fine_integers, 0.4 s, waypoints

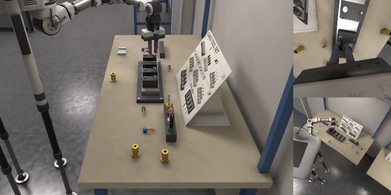R 707 -241 1007, 0 1 -100, -100 7 0, 19. Base. Camera 122 -1378 1610, 35 74 -57, 90 -44 0
70672,-24087,100680,-21427,22878,64,1880,0,0,0

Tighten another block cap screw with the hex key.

70620,-23969,99772,-21440,22882,-91,1879,0,-17,-1
